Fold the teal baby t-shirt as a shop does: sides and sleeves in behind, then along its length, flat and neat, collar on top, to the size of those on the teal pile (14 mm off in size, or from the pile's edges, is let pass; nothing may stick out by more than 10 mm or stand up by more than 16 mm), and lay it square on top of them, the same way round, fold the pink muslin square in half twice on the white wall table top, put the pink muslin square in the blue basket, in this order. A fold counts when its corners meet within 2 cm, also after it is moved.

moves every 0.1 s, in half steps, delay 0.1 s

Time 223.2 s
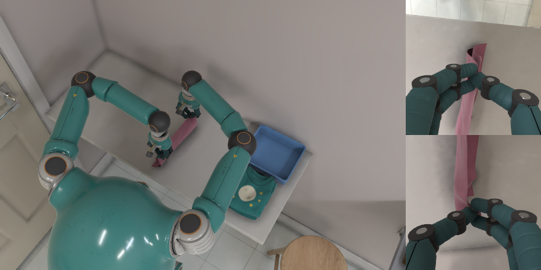C559 R486844479491599505414489550000t500495642i512505644m488503643e533790413 L460845435490599505414489549000t500505642i512497644m488496645e401783469

R534524484506500509500 L531528479506500509500
R536524482506500509500e545514466 L531528479506500509500
R534524482506500511500 L531526479506500511500
R532522485508500511500 L531524479506500511500
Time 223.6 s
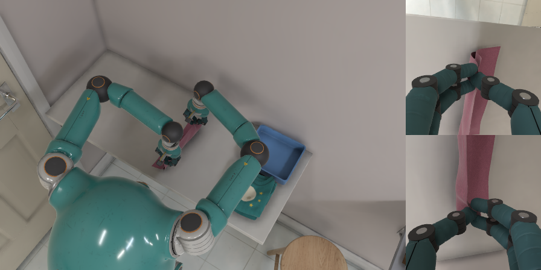C559 R492850475484598509415481549000t500495642i512505644m488503643e543794407 L467851432484598510415481549000t500505642i512497644m488496645e413786466

R532524485508502509500 L529526479506500509500
R530520485506502509500m500483491 L527522481506500509500
R528518487506500511500 L525520482506500511500
R526516488506498511500 L523518482504500510500
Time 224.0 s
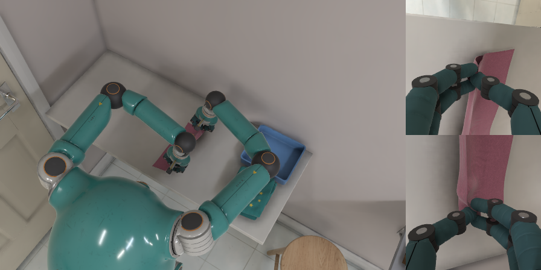C559 R498855471476596514417473549000t500495642i512505644m488503643e551798399 L473856428476596514417472548000t500505642i512497644m488496645e425788461

R526514488506500509500 L521518482504500510500
R524514488505500507500 L522516484506500509500
R523512490505500507500 L522514484505500507500
R523510490505500507500 L520514485503500506500
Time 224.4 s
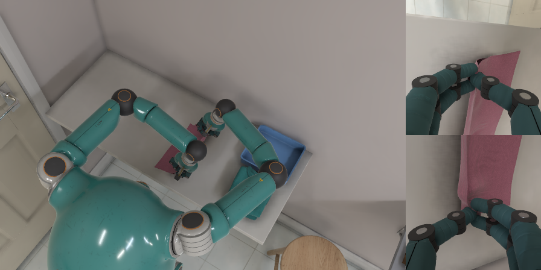C559 R503858468470594517419465547000t500495642i512505644m488503644e557801392 L478859425469593517419464546000t500505642i512497644m488496645e434790455

R521510492505500507500 L516514487503500506500
R519510493505500505500 L514514488503500506500
R517508493505500505500 L514512488503500506500
R515506495 L512510490e521500482
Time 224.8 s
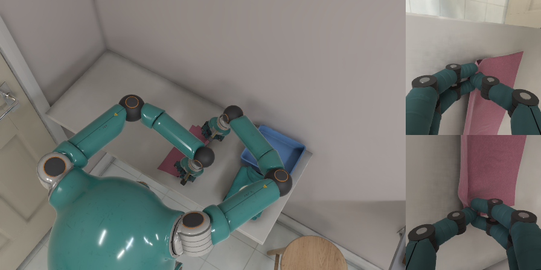C559 R507861466465592520421460546000t500495642i512505644m488503644e561804387 L481861423465592520421460545000t500505642i512497644m488496645e440792450

L507506493500500502500
R504500501
hold
hold
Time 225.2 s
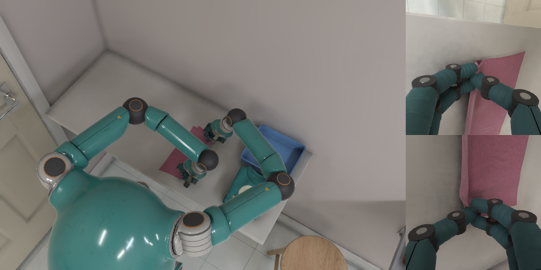C559 R508862465464591521421458545000t500495642i512505644m488503644e562805385 L483863422463591521421458545000t500505642i512497644m488496645e443792448

R501488504500500498500e497486509 L498490498497500496500
R497478507497500494500 L494480501497500492500
R493472509494502491500 L490474504494500491500
R489472510494502491500 L488474504494500491500
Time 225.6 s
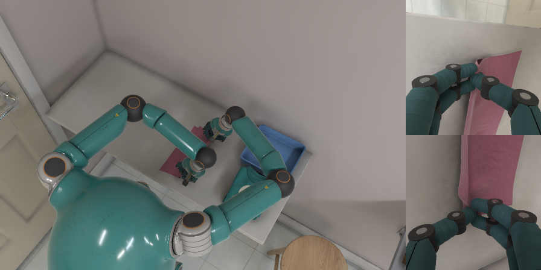C559 R508859465466592519420461546000t500495642i512505644m488503644e562802386 L482860422467592520420461546000t500505642i512497644m488496645e441790450

R489468510494500491500 L489472506494500491500
R489466510494500489500 L487470506494500489500
R486464512494500487500 L483464507492500489500
R482460513494502487500 L477462510492502489500
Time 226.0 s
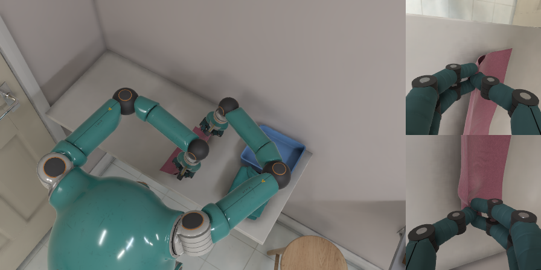C559 R505853466473595515418469548000t500495642i512505644m488503644e558798391 L480853423474595516417470547000t500505642i512497644m488496645e435787455

R480454513494504487500 L474458512492502487500
R478452514492504487500 L470454513492504487500
R478452514492504487500 L468454513492506487500
R480454512491506485500 L468458513492506487500
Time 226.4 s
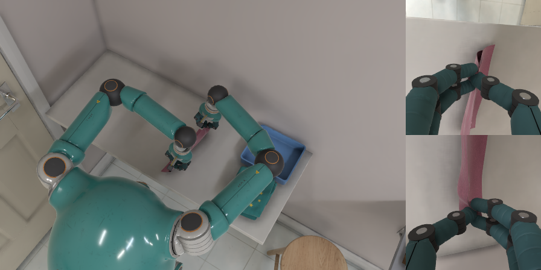C559 R501844469483598510417480551000t500495642i512505644m488503644e553792398 L475844426483598510416480551000t500505642i512497644m488496645e424783461

R485460509491508485500 L473462511492506487500
R490466504492508487500e471466523 L477468506492508487500
R499474494492512489500 L480476501492510487500e452490514
R502478488492514489500m500483490 L479482497490514489500
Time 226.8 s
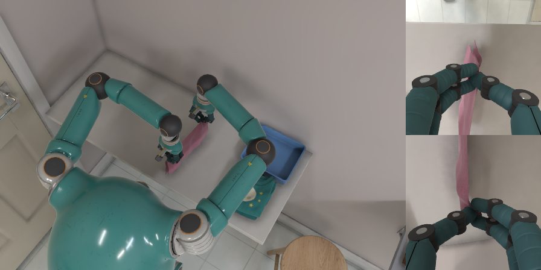C559 R498836469493600505418491557000t500495642i512505644m488503644e546785405 L470837428493600505418491556000t500505642i512497644m488496645e412780466

R505482479492518489500 L475484496490520489500
R505486471490524489500 L471486495492524489500
R506484464490528489500 L469486495492526489500
R504486461490530489500 L466490493490528491500i500518490
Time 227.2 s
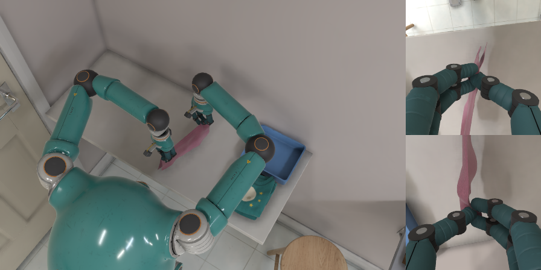C559 R499832464501600499427501569000t500495642i512505644m488503644e545781405 L465833427502600499427501568000t500505642i512497644m488496645e402780468

R503490457490530491500 L466494493491530493500
R503494457491528493500 L469496495491530493500
R505496457491528493500 L473498494491528493500
R505498457491528493500 L475500496489528494500
